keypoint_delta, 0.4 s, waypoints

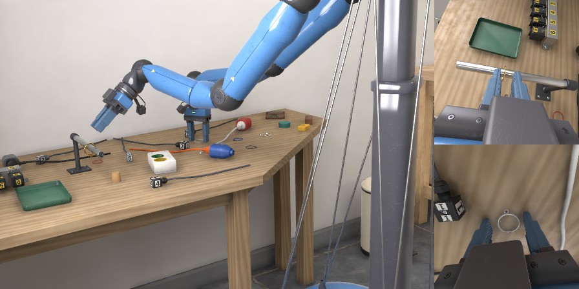R -98 561 2136, 0 100 0, 88 0 -48, 54. L -386 396 1714, -64 67 -38, -51 0 86, 20. Base. Camera 573, -1 27 96, 100 5 0

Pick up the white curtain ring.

R500502499518501490482501510 L499501501501499499501499499 B500500500
